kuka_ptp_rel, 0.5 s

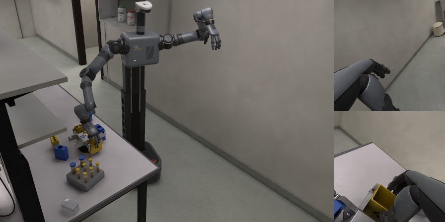R joints 11 54 -10 70 75 -49 -32, 559 -523 107, -1 0 -100, 96 30 -1, 41, tips 16 19 123, 26 76 125, 6 76 124, -14 43 56. L joints 54 93 -9 114 92 -96 39, 505 337 658, 0 0 -100, -100 0 0, 96, tips 17 13 122, 29 -106 123, 6 -107 125, -18 -107 121. Torso joints 915. Base. Camera 1995 -778 1238, -75 41 -53, 44 89 6

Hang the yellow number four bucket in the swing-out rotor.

R: GRIP(44.7)
R: SET_thumb({thumb_x -0.9, thumb_y -16.7, thumb_z 3.0})
R: SET_index({index_x 0.1, index_y 8.9, index_z 1.1})
R: SET_middle({middle_x 0.0, middle_y 10.6, middle_z 2.0})
L: PTP_REL {A1 0.17, A2 -0.11, A3 -0.14, A4 -0.02, A5 -0.08, A6 -0.08, A7 0.04}
